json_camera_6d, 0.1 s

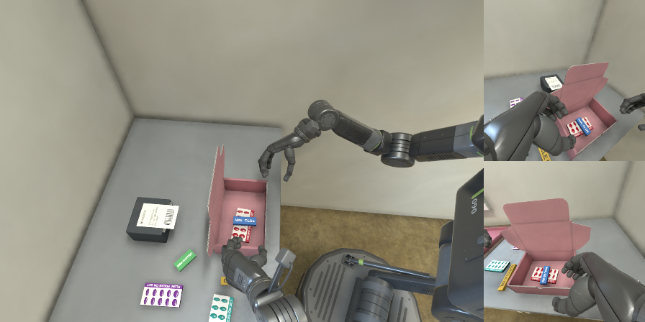R 104 43 849, -11 96 25, -95 -17 25, 49, tips 15 17 125, 21 81 125, 4 80 125, -12 82 122, -27 79 110. L 18 206 674, 24 -14 96, 95 23 -21, 40, tips 15 -19 125, 21 -74 125, 4 -74 125, -12 -75 122, -28 -77 109. Base. Camera 880, 0 -57 -82
{"right": {"position": [0.104, 0.043, 0.849], "rotation": [-0.287, 0.213, -0.934, -0.952, -0.171, 0.253], "gripper": 0.049, "thumb": [0.015, 0.017, 0.125], "index": [0.021, 0.081, 0.125], "middle": [0.004, 0.080, 0.125], "ring": [-0.012, 0.082, 0.122], "little": [-0.027, 0.079, 0.110]}, "left": {"position": [0.018, 0.206, 0.674], "rotation": [0.188, -0.965, -0.184, 0.952, 0.225, -0.208], "gripper": 0.040, "thumb": [0.015, -0.019, 0.125], "index": [0.021, -0.074, 0.125], "middle": [0.004, -0.074, 0.125], "ring": [-0.012, -0.075, 0.122], "little": [-0.028, -0.077, 0.109]}, "base": [0.000, 0.000, 0.000]}

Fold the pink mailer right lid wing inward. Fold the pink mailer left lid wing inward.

{"right": {"position": [0.065, 0.003, 0.834], "rotation": [-0.245, 0.190, -0.951, -0.966, -0.125, 0.224], "gripper": 0.043, "thumb": [0.015, 0.019, 0.125], "index": [0.021, 0.076, 0.125], "middle": [0.004, 0.075, 0.125], "ring": [-0.012, 0.077, 0.122], "little": [-0.027, 0.079, 0.109]}, "left": {"position": [-0.013, 0.191, 0.663], "rotation": [0.144, -0.973, -0.181, 0.971, 0.174, -0.164], "gripper": 0.040, "thumb": [0.015, -0.019, 0.125], "index": [0.021, -0.074, 0.126], "middle": [0.004, -0.074, 0.126], "ring": [-0.012, -0.075, 0.122], "little": [-0.028, -0.077, 0.109]}, "base": [0.000, 0.000, 0.000]}
